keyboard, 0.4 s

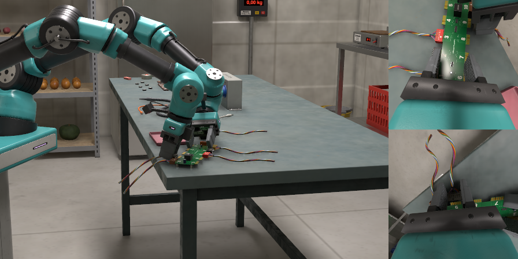R -70 465 1759, -29 95 8, 27 0 96, 29. L 18 458 1844, -15 55 -82, -96 12 26, 51. Camera 487, 0 22 98, 100 -1 0

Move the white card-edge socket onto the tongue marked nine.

R> d4 s3 x11 L> x13
